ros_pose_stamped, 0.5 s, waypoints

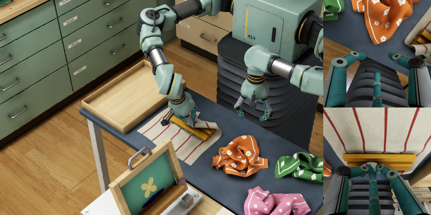R 466 -46 53, -39 0 -92, -46 -87 19, 9, tips 0 -18 140, 3 -7 146, -6 -10 146. L 345 141 106, -1 -1 -100, 86 -51 0, 60, tips 0 38 147, 33 -19 146, -33 -19 147. Base. Camera 1497 855 1324, -53 -53 -66, -68 73 -5
right_pose: {position: {x: 0.4657, y: -0.0460, z: 0.0528}, orientation: {x: 0.947, y: -0.253, z: -0.190, w: 0.051}}
right_gripper: {position: 0.0086}
right_thumb: {thumb_x: 0.0000, thumb_y: -0.0179, thumb_z: 0.1399}
right_index: {index_x: 0.0034, index_y: -0.0068, index_z: 0.1458}
right_middle: {middle_x: -0.0057, middle_y: -0.0099, middle_z: 0.1456}
left_pose: {position: {x: 0.3445, y: 0.1406, z: 0.1056}, orientation: {x: 0.868, y: 0.497, z: -0.004, w: 0.001}}
left_gripper: {position: 0.0603}
left_thumb: {thumb_x: 0.0000, thumb_y: 0.0384, thumb_z: 0.1469}
left_index: {index_x: 0.0332, index_y: -0.0191, index_z: 0.1465}
left_middle: {middle_x: -0.0327, middle_y: -0.0188, middle_z: 0.1468}
base: {forward: 0.0000, left: 0.0000, turn_left: 0.000}

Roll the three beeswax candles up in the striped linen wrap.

right_pose: {position: {x: 0.4740, y: -0.0452, z: 0.0381}, orientation: {x: 0.944, y: -0.252, z: -0.208, w: 0.056}}
right_gripper: {position: 0.0415}
right_thumb: {thumb_x: 0.0000, thumb_y: -0.0061, thumb_z: 0.1344}
right_index: {index_x: -0.0355, index_y: -0.0200, index_z: 0.1072}
right_middle: {middle_x: 0.0352, middle_y: -0.0208, middle_z: 0.1066}
left_pose: {position: {x: 0.3443, y: 0.1404, z: 0.1057}, orientation: {x: 0.868, y: 0.497, z: -0.004, w: 0.001}}
left_gripper: {position: 0.0608}
left_thumb: {thumb_x: 0.0000, thumb_y: 0.0383, thumb_z: 0.1470}
left_index: {index_x: 0.0334, index_y: -0.0194, index_z: 0.1466}
left_middle: {middle_x: -0.0324, middle_y: -0.0194, middle_z: 0.1467}
base: {forward: 0.0005, left: -0.0001, turn_left: -0.001}
